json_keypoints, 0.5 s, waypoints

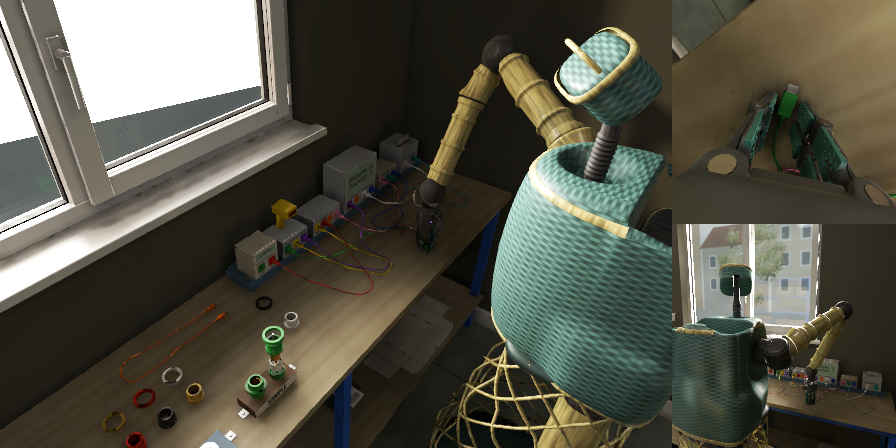R 553 -259 18, 0 0 -100, 70 71 0, 30. Camera -107 1064 1162, 51 -62 -59, -77 -64 1
{"arm": {"points": [553.6, -259.0, 138.4, 535.9, -276.8, 18.4, 570.9, -241.1, 18.3]}}

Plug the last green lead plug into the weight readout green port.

{"arm": {"points": [554.4, -258.7, 136.1, 546.6, -266.4, 16.2, 560.5, -252.1, 16.0]}}
